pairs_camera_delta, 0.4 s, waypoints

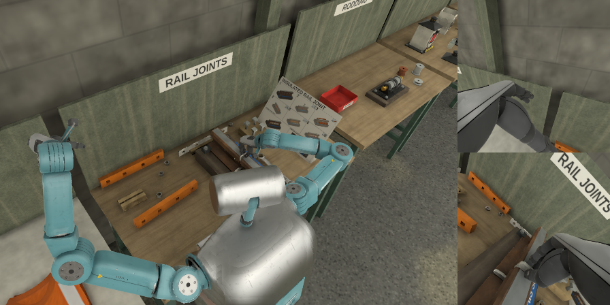R 73 7 1547, -13 63 76, -63 -65 43, 1, tips 15 37 124, 21 53 125, 3 53 124. L -483 -29 957, 6 -4 100, 98 18 -6, 96, tips 15 12 123, 21 -106 124, 4 -106 125. Base. Camera 1329, 8 -67 -74

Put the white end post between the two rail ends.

R: position x=+0 y=+0 z=+0 grip=+8 thumb thumb_x=+1 thumb_y=-3 thumb_z=+0 index index_x=+1 index_y=+5 index_z=+0 middle middle_x=+0 middle_y=+5 middle_z=+0 | L: position x=+0 y=+0 z=+0 | base forward=+0 left=+0 turn_left=+0.0
